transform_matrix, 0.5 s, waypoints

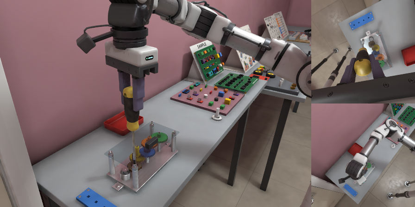R 412 469 1054, 0 1 -100, 99 13 0, 31. Base. Camera 12 692 1275, 73 -52 -44, -58 -82 1
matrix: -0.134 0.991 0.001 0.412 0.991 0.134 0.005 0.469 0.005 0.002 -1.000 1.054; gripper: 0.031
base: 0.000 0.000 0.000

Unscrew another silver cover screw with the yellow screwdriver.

matrix: 0.750 0.661 0.005 0.410 0.661 -0.750 0.001 0.470 0.005 0.003 -1.000 1.060; gripper: 0.022
